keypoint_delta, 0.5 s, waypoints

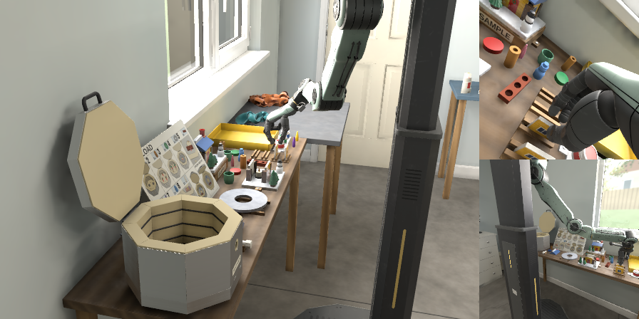R 167 759 2094, 0 100 0, -97 0 26, 14, tips 19 39 149, 31 73 150, 9 73 150, -13 48 80. Base. Camera 846, 0 38 93, 100 -1 0

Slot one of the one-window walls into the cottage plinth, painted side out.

R500520501496501501504501499t500500500i500500500m500500500r500500500 B500500500
